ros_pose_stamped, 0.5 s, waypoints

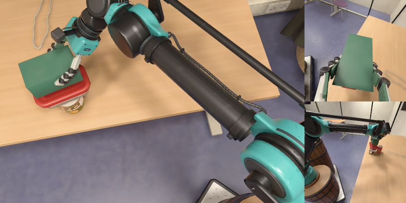R 244 802 245, -62 35 -70, 51 86 -2, 74. Camera 78 359 1026, 28 21 -94, 57 -82 -1
pose: {position: {x: 0.2437, y: 0.8015, z: 0.2449}, orientation: {x: -0.249, y: -0.889, z: -0.093, w: 0.373}}
gripper: {position: 0.0741}

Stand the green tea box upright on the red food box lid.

pose: {position: {x: 0.2440, y: 0.8023, z: 0.2144}, orientation: {x: -0.247, y: -0.889, z: -0.098, w: 0.373}}
gripper: {position: 0.0688}
